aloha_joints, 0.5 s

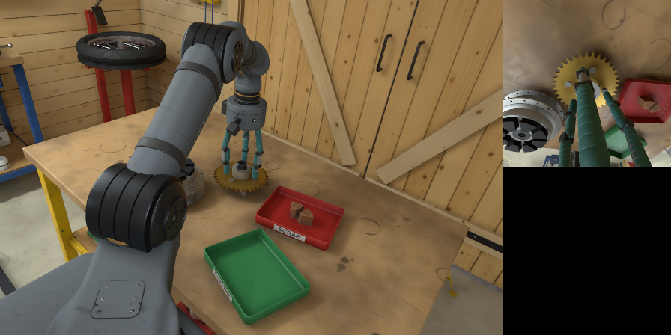R joints -46 23 52 64 -21 76 -62, 604 296 920, 0 0 -100, 89 -45 0, 74. Torso joints 756. Camera -22 -221 1443, 67 51 -54, 65 -76 8
[-0.794, 0.394, 0.902, 1.114, -0.373, 1.332, -1.081, 0.58, 0.756]

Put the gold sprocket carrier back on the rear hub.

[-0.797, 0.399, 0.904, 1.122, -0.368, 1.318, -1.077, 0.27, 0.756]
